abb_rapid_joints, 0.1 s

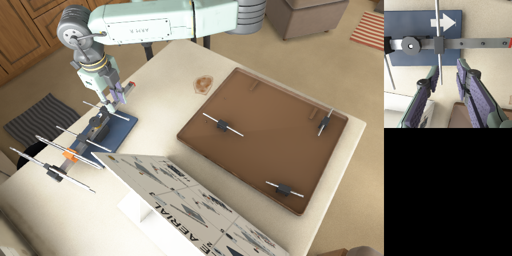R joints -19 100 84 118 79 91 32, 547 -278 123, 1 0 -100, -75 66 0, 30. Torso joints 617. Base. Camera 1043 -150 671, -53 10 -84, 26 97 -4
MoveAbsJ [-18.9,99.7,84.3,118.3,79.2,90.6,31.8], vmax, fine, tool0;
g_MoveTo 30.3;
Set_torso [617.1];
Set_base [0.0,0.0,0.0];

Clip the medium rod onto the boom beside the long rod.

MoveAbsJ [-27.9,98.2,82.8,121.7,79.7,91.9,39.3], vmax, fine, tool0;
g_MoveTo 31.6;
Set_base [-0.1,0.1,0.0];
